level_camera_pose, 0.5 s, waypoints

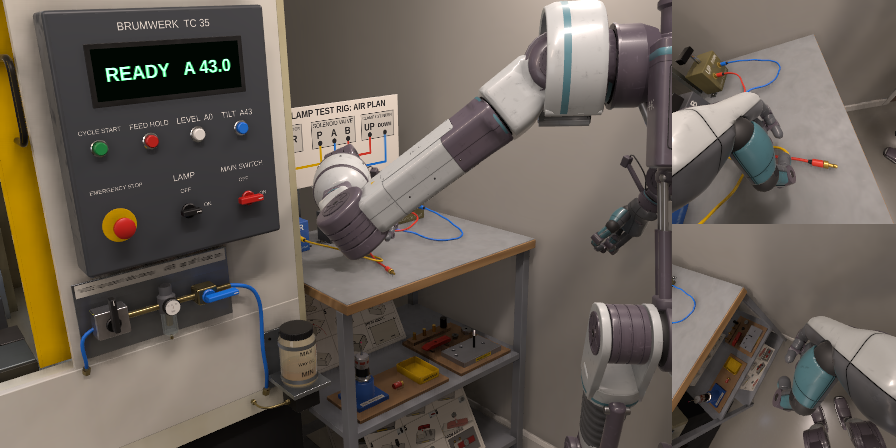R 610 555 1495, -76 66 1, 47 54 69, 15, tips 24 33 133, 26 83 135, 8 55 93. L 96 578 1693, 3 96 -29, -61 -21 -76, 17, tips 24 -32 133, 26 -84 135, 9 -54 93. Base. Camera 645, -2 29 96, 100 5 0
R653639624424566501547554569015t500500500i500500500m500500500 L524645673503596471439479424017t500500500i500500500m500500500 B500500500

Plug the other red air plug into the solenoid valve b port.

R652639624424566501547554569016i500500501 L521651668486597480407480468016
